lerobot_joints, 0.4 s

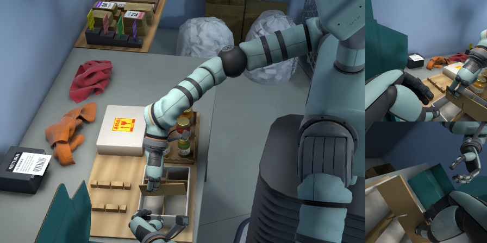R joints 81 -2 -67 55 105 -58 -32, 437 248 107, 15 12 -98, -29 95 7, 0, tips 12 32 104, 18 43 106, 4 44 105. L joints -9 52 27 112 123 -80 38, 377 371 178, -1 -77 -64, -100 1 1, 14, tips 13 -26 105, 18 -53 105, 4 -53 106. Torso joints 262. Base. Camera 128 831 1037, 25 -65 -72, -94 -35 -1
{"right_j1.pos": 81.4, "right_j2.pos": -2.2, "right_j3.pos": -66.8, "right_j4.pos": 55.0, "right_j5.pos": 104.7, "right_j6.pos": -58.3, "right_j7.pos": -32.1, "right_grip.pos": 0, "right_thumb_x.pos": 12.3, "right_thumb_y.pos": 32.3, "right_thumb_z.pos": 104.2, "right_index_x.pos": 17.6, "right_index_y.pos": 43.3, "right_index_z.pos": 105.7, "right_middle_x.pos": 3.6, "right_middle_y.pos": 44.0, "right_middle_z.pos": 105.2, "left_j1.pos": -9.4, "left_j2.pos": 51.7, "left_j3.pos": 27.3, "left_j4.pos": 112.1, "left_j5.pos": 122.8, "left_j6.pos": -80.0, "left_j7.pos": 38.3, "left_grip.pos": 18, "left_thumb_x.pos": 12.6, "left_thumb_y.pos": -26.0, "left_thumb_z.pos": 104.6, "left_index_x.pos": 18.2, "left_index_y.pos": -53.4, "left_index_z.pos": 105.3, "left_middle_x.pos": 4.0, "left_middle_y.pos": -52.8, "left_middle_z.pos": 105.8, "t1.pos": 262.3, "forward.pos": 0.0, "left.pos": 0.0, "turn_left.pos": 0.0}

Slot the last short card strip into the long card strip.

{"right_j1.pos": 79.0, "right_j2.pos": 0.2, "right_j3.pos": -72.9, "right_j4.pos": 62.2, "right_j5.pos": 92.6, "right_j6.pos": -48.0, "right_j7.pos": -29.6, "right_grip.pos": 0, "right_thumb_x.pos": 13.4, "right_thumb_y.pos": 41.4, "right_thumb_z.pos": 101.2, "right_index_x.pos": 16.9, "right_index_y.pos": 36.3, "right_index_z.pos": 103.1, "right_middle_x.pos": 3.7, "right_middle_y.pos": 41.2, "right_middle_z.pos": 103.9, "left_j1.pos": -9.4, "left_j2.pos": 51.7, "left_j3.pos": 27.4, "left_j4.pos": 112.1, "left_j5.pos": 122.9, "left_j6.pos": -80.0, "left_j7.pos": 38.3, "left_grip.pos": 18, "left_thumb_x.pos": 12.7, "left_thumb_y.pos": -25.8, "left_thumb_z.pos": 104.7, "left_index_x.pos": 18.2, "left_index_y.pos": -53.1, "left_index_z.pos": 105.4, "left_middle_x.pos": 4.0, "left_middle_y.pos": -52.9, "left_middle_z.pos": 105.8, "t1.pos": 261.8, "forward.pos": 0.0, "left.pos": 0.0, "turn_left.pos": 0.0}
